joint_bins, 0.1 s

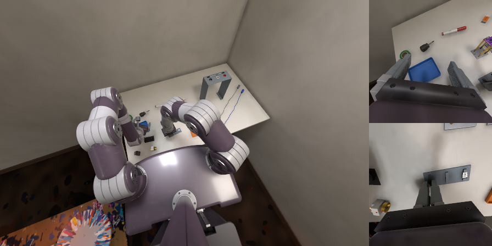R joints -33 58 54 54 1 13 -161, 370 11 23, 0 0 -100, 22 -97 0, 9. L joints 3 57 34 112 -6 -75 152, 455 186 158, 79 -6 -61, -33 -88 -33, 94. Torso joints 887. Camera 4 -14 942, 43 -11 -90, -24 -97 0

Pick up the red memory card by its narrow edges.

128 128 128 128 128 128 128 26 128 128 128 128 128 128 128 255 128
